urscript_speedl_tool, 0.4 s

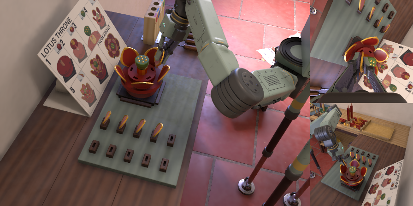R 57 751 844, -34 94 -10, -90 -35 -24, 7. Base. Camera 971, 4 76 64, 100 -5 0

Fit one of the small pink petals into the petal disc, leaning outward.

speedl(in_tool([-0.093, -0.025, 0.087, 0.02, 0.07, -0.19]), a=5)
rq_move(255)
set_base([0.000, 0.000, 0.000])
